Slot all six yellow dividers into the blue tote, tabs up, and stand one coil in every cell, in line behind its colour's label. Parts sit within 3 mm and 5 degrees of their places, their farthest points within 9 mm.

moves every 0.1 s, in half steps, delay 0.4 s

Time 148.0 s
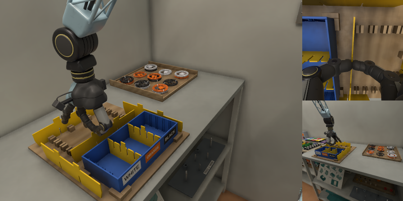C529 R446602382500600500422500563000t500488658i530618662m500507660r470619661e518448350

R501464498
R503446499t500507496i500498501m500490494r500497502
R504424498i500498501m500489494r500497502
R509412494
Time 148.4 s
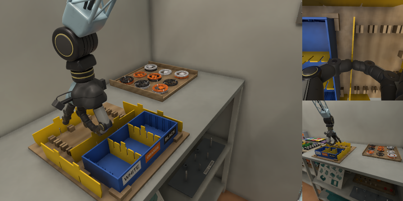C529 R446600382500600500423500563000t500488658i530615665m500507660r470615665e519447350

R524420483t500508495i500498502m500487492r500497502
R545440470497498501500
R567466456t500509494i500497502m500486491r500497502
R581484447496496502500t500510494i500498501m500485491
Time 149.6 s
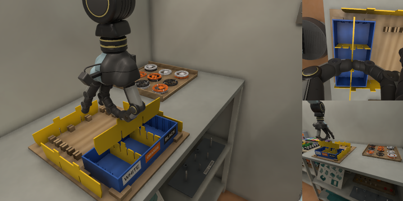C529 R472580364497600496420500560000t500488658i530607670m500507660r470607670e547426337

hold
R500500500t500514490i500498501m500478484r500498501
hold
Rt500515489i500498502m500476482r500497502
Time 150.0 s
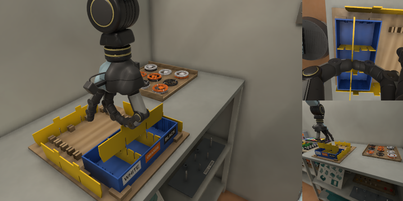C529 R473583364498600496420500560000t500489659i530603672m500507661r470603672e546427338

hold
Rt500516489i500497502r500497502
Rt500516488m500475481
hold
Rt500517488i500497501m500473480r500498501
hold
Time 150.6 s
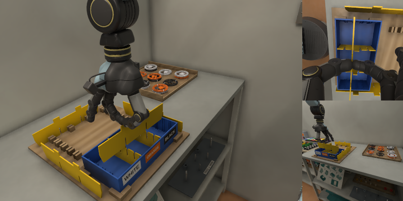C529 R473583364498600496420500560000t500489659i530600674m500507661r470599674e546427338

Rt500518487i500497501m500473479r500497501
R498502499
R498506499
R500514500498498499500
R502518501
R501520503
R500520500
R500522500i500499501r500499501
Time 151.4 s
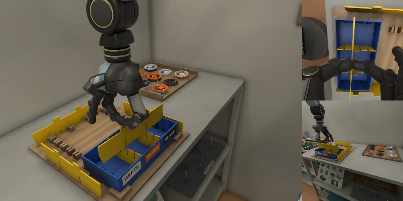C529 R472584363498600496420501560000t500489659i530596676m500507661r470595676e544427339

R500522500
R500518500
R500510500
R498508499
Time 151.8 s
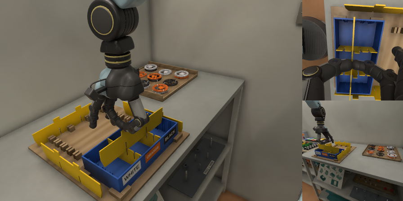C529 R473588364498600495420501559000t500489659i530596676m500507661r470595676e542429341

R498504499
hold
hold
R501502498
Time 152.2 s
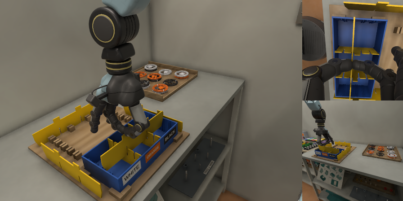C529 R473591364498600495420501559000t500489659i530595677m500507661r470595676e540430341

R500504500502500501500
R500510500503500499500
R500516500506500499500
R500522500505502496500
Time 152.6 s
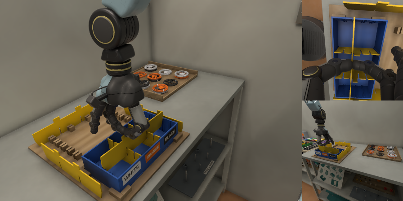C529 R472591364498600495420501559000t500489659i530595677m500507661r470595677e540430341

R501526498504500498500
R500524500
R500518500t500514490m500478484
R502510501t500505497m500492495
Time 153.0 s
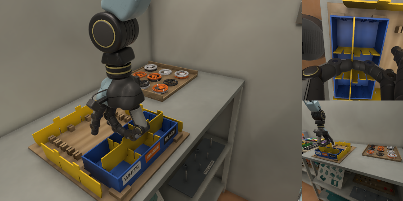C529 R473594364499600498420500560000t500489659i530595677m500507661r470595677e537431340

R502506501t500499500m500500501
Rm500501500
Rt500499500
Rt500498500m500502500
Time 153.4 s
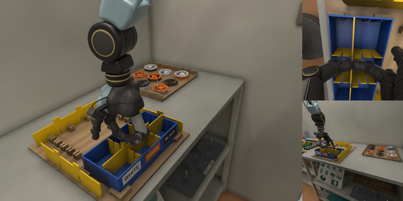C529 R472597364500600499420500559000t500489659i530595677m500507661r470595677e535433340

Rt500496500m500504500
Rt500493500i500510495m500509500r500510495
Rt500495499i500517491m500506499r500517491
Rt500498499i500521487r500517490
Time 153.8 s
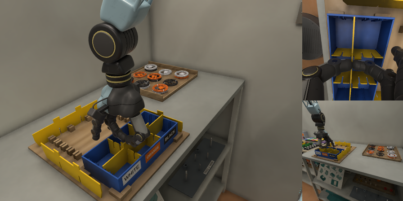C529 R473598364500600499420500559000t500488659i530595677m500509661r470595677e535433340

Ri500519487r500516489
Rr500514489
Ri500509493r500512491
R500492500
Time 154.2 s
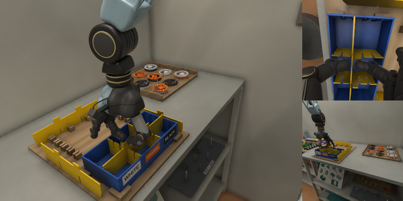C529 R473598364499600499420500559010t500482658i530610669m500515660r470609669e535433341

R501484503
R505484518502500504500i500502498r500501499
R509492533507500507500
R512498545509500508500
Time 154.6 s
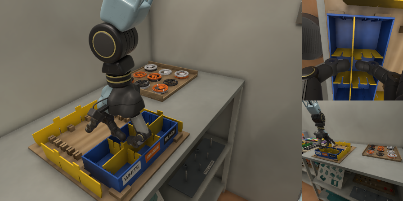C529 R473597364500600499420500559009t500483657i530623659m500515660r470624658e535433340

R514504546509500508500i500503497
R510516538507500507500r500502498
R506528523504500505500
R502530508
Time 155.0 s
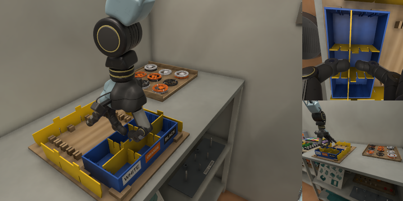C529 R474595369496600503420495559009t500483657i530622659m500515660r470623658e538431341

R501526503i500504496r500503497
R503520499
R502520501
R500516500t500499502
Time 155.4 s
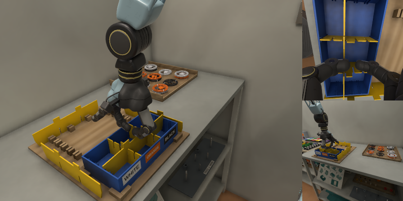C529 R475600375492600505420490559009t500483657i530622659m500515660r470623659e536433344

R500510500
hold
Rt500498503
hold
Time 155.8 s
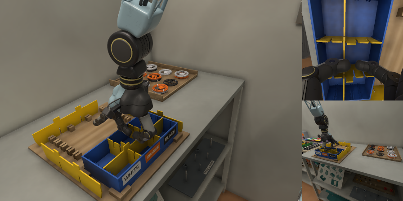C529 R475603375492600505420490559008t500484656i530622659m500515660r470623659e534434345

Rt500497504
hold
R500504500t500496504
R500496500t500496504
R497484501t500496504
R496468502
R483458507t500499500
R464462514498500499500t500501498
